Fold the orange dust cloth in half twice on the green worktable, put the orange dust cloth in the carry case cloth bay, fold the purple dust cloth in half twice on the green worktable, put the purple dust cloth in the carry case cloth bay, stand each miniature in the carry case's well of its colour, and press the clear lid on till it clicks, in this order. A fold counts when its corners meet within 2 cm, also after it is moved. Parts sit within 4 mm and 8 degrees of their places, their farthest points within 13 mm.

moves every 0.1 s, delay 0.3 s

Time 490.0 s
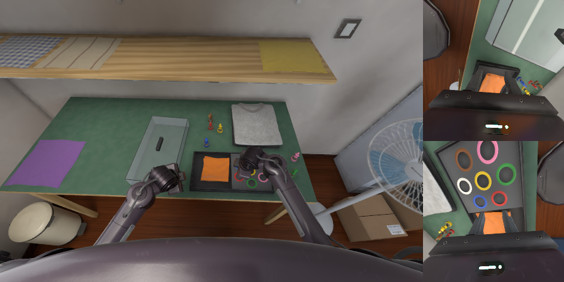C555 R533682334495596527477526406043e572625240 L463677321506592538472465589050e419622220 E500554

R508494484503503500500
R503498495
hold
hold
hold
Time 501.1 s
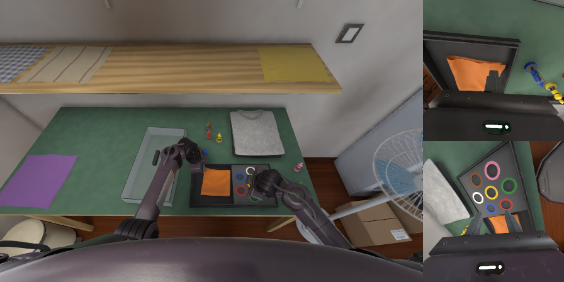C555 R542674317500593537466535413050e590617222 L489695342535594502500498600000e453622258 E500554

L496497500500500494500
hold
hold
hold
hold
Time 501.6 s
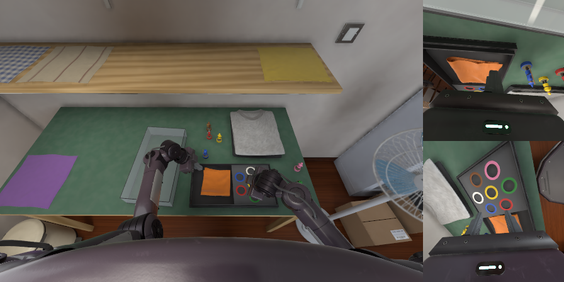C555 R542674317500593537466535413050e590617222 L485694343552586503499497600000e455621260 E500554

hold
L494492494504498506510e493506485
L489483488508497512527e487512467
L484475480510495516500e480514453
L481471475511491518538
L477472470509485516500
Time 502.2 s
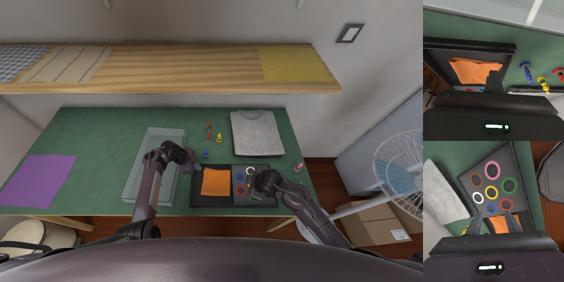C555 R542675317500593537466535413050e590617221 L484692341546589508498493600000e453623257 E500554

L474476468507480512531
L471482469505476508500
L470486470505475505506
L475489475504478503500
L482491481503483501500
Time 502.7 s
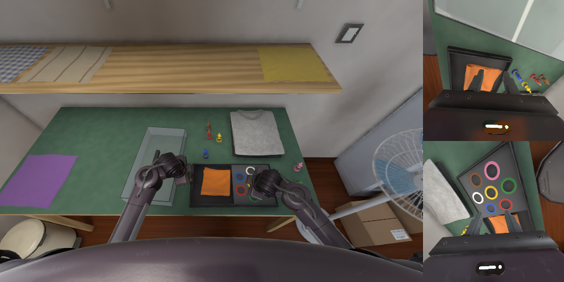C555 R542674317500593538466535413050e590617222 L472678327514594530476474594046e435627230 E500554

L490495489502491501500
hold
L499500500500500500500
hold
hold
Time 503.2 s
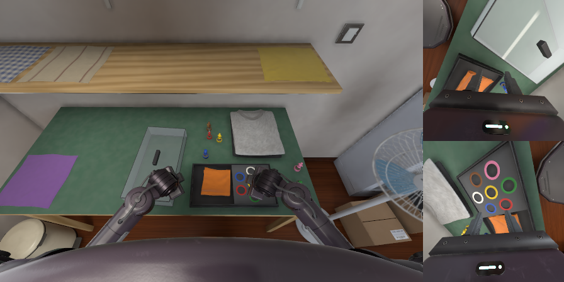C555 R542674318500593538466535413050e590617222 L462673317500593538451467581050e412619222 E500554

L500499498
hold
B501501501
B503505504
B506511509
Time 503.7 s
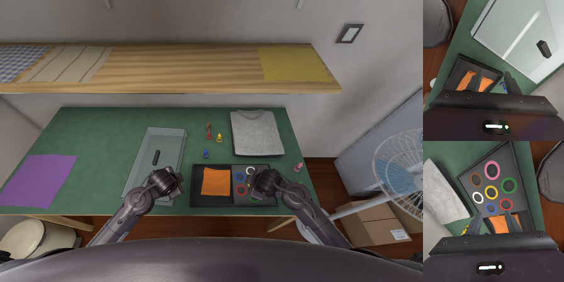C555 R542674317500593538466535413050e590617222 L462673317500593537451468581050e412619221 E500554

B510517515
B513522520
B516528524
B519534529
B521539534
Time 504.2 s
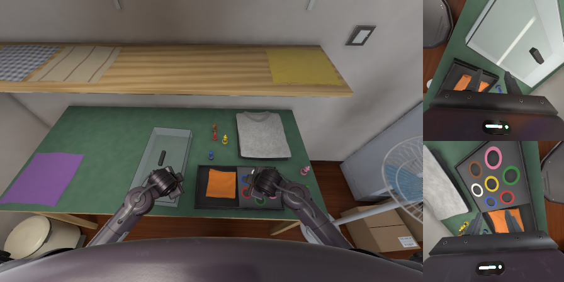C554 R541674318500593538466535413050e589617223 L462673317500593537451467581050e412619222 E500554

B523543537
B526547540
B528551544
B529554547
B530557549
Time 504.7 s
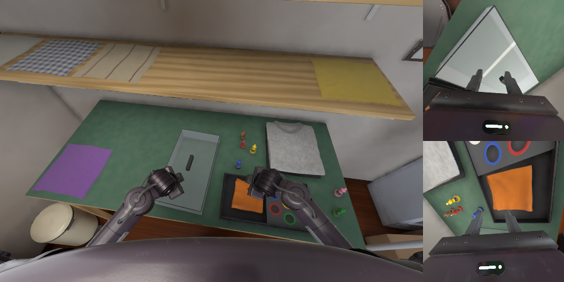C554 R541674318500593538466535413050e589617223 L462673317500593537451467581050e412619221 E500554

B531560551
B532562553
B533562554
B533562554
B533563554
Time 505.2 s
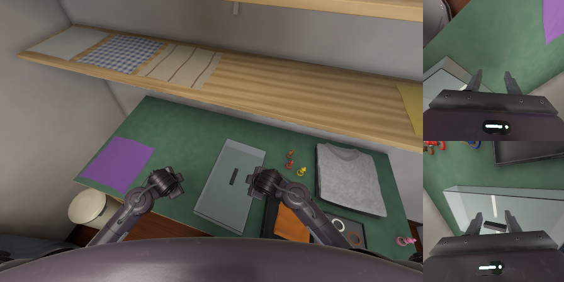C555 R541675317500593537466535413050e593617218 L462673317500593537451468581050e415619220 E500554

B533562553
B532561552
B531559551
B530557549
B529553546
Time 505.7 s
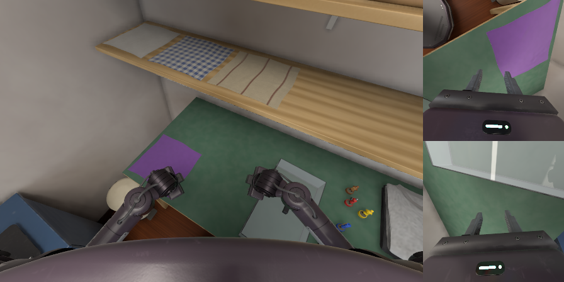C555 R542674317500593537466535413050e593617218 L462673317500593537451468581050e416619220 E500554

B527550543
B525546540
B523542536
L501499499 B520537532
B518532528
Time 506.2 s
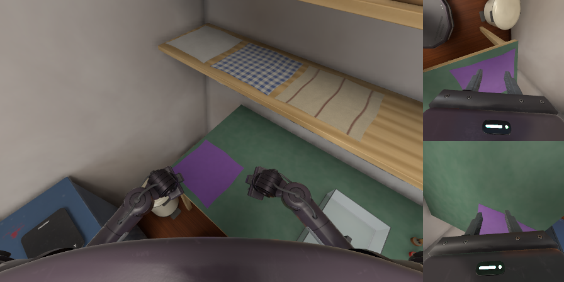C555 R542674317500593537466535413050e593617218 L462673316500593537451468581050e415619220 E500554

B515526523
B512521518
B509515513
B505509509
B502503504
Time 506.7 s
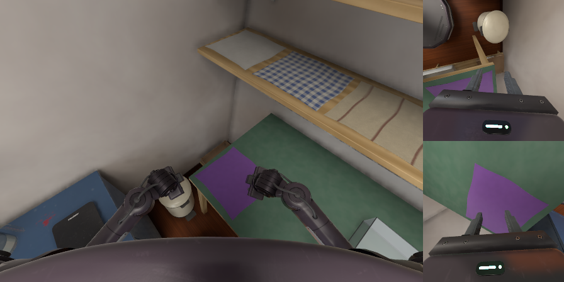C555 R542674317500593537466535413050e592617220 L463673317501593537451468581050e414619220 E500554

hold
hold
hold
hold
hold
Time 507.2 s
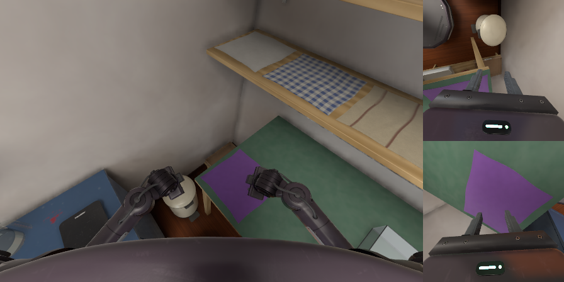C555 R542674317500593538466535413050e590617222 L462673317500593537451467581050e412619221 E500554

hold
hold
hold
R504504507498494498500 L511504498498499500500
R508509515496487495500 L523510497496498499500
R511514522494481493500 L533515497494497499500
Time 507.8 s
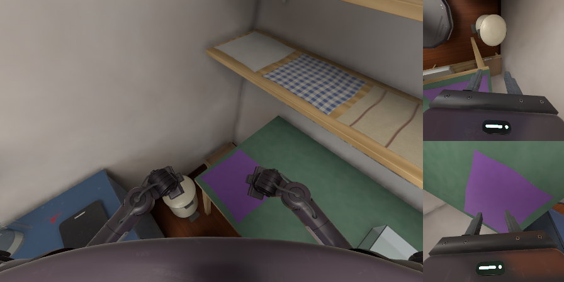C555 R542674317500593537466535413050e590617222 L462673317500593537451468581050e413619221 E500554

R513517527493477492500 L539517496493496499500
R513517528493476493500 L542517496493496499500
R514516528493475493500 L543518495493496499500
R513516527493475494500 L542518494493496499500
R513516527493475495500 L542517493493496499500
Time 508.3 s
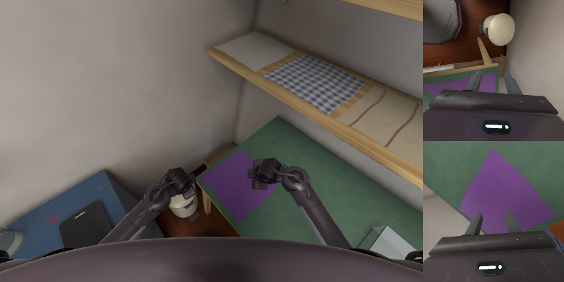C555 R546680327500596529494529405050e582622233 L476679316500596529447475581050e419623230 E500554

R513516527493475495500 L542517494493496499500
R513515526493476496500 L540517495493496499500
R511512522494480497500 L533514496494497499500
R508508516496485498500 L524509496496498499500
R503504507498491499500 L513504496498499499500
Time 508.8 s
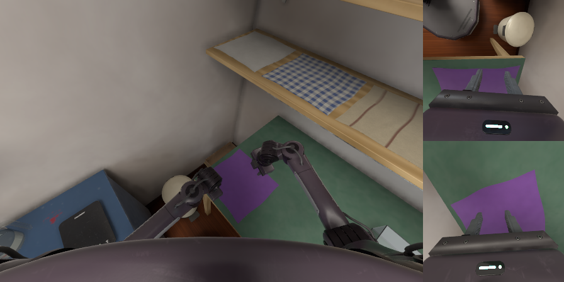C555 R553690343500599516543514411050e581619257 L499690313499599516440487579050e435626241 E500554

hold
hold
hold
hold
hold
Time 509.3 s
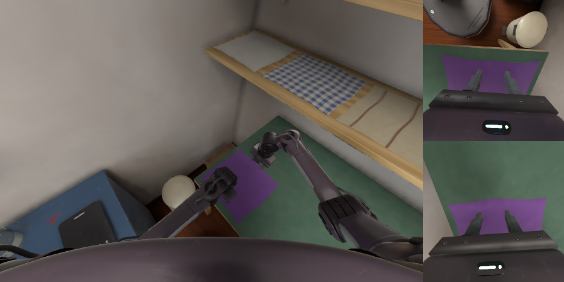C555 R557695350500600509564507423050e580613269 L510694312500600509437493577050e445626244 E500554

R500499500
R500500500 L499501500499500500500
R501509501498500500500 L500510501497500500500
R503519503495501500500 L501519502495500500500
R504523504494501500500 L501523503495500500500
